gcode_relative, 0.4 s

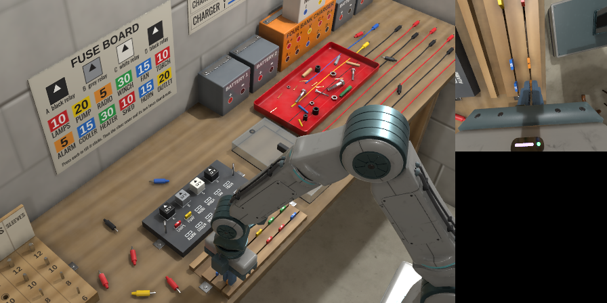R 478 123 32, 0 0 -100, -99 14 0, 4. Base. Camera 124 705 1150, 37 -59 -72, -84 -54 1

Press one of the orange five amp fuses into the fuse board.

G91 G1 X13.5 Y-10.4 Z24.8 A0.0 B0.0 C0.0 S0.0
